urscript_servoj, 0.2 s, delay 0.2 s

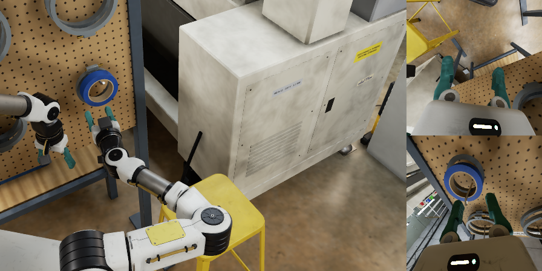R joints 66 94 82 129 -17 -30 -80, 530 -35 1044, 83 56 2, -56 83 0, 40. L joints -21 15 0 116 0 49 21, 400 49 968, 0 0 -100, 0 100 0, 72. Torso joints 638. Camera -383 -459 1945, 70 9 -71, 18 -98 5
servoj([1.1438, 1.6412, 1.4316, 2.2559, -0.3024, -0.5288, -1.4034]) # right
rq_move(112) # right
servoj([-0.3592, 0.2567, 0.0058, 2.0251, -0.0029, 0.8603, 0.3663]) # left
rq_move(0) # left
set_torso([0.638])

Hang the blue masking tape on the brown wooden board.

halt
